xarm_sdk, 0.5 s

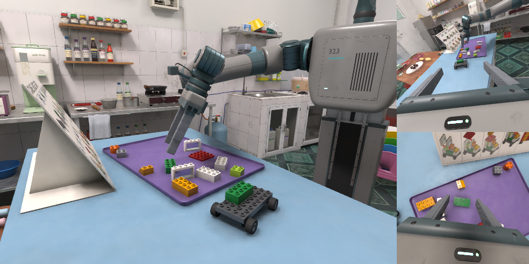R 686 -305 923, 35 -25 -90, -58 -82 0, 82. L 562 304 1109, 25 -90 -35, -97 -20 -17, 128. Base. Camera 1102 204 1135, -70 -67 -26, -69 72 1
right.set_servo_cartesian([685.5, -305.3, 922.7, 179.8, -25.5, -35.1])
right.set_gripper_position(546)
left.set_servo_cartesian([562.4, 304.0, 1108.7, -154.3, -67.3, -102.3])
left.set_gripper_position(850)
base.move(0.0, 0.0, 0.0)

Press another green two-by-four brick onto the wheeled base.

right.set_servo_cartesian([684.8, -305.5, 883.4, 179.9, -25.9, -35.1])
left.set_servo_cartesian([562.4, 304.1, 1108.7, -154.2, -67.3, -102.4])
base.move(-0.2, 0.1, 0.0)
